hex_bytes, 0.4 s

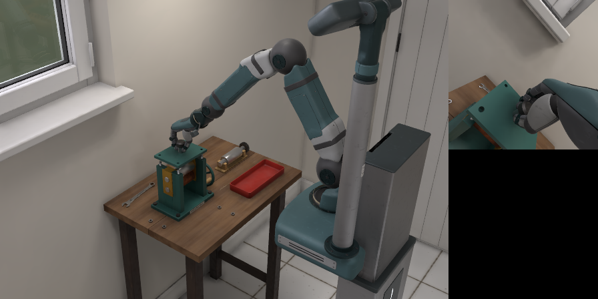R -143 1031 1710, -5 99 10, -81 -10 57, 10, tips 16 36 123, 23 62 125, 6 61 124. Base. Camera 1266, 0 52 85, 100 0 0

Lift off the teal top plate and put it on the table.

9A55D27297F982376CFFF7F27F87FE800800800800800800800800800
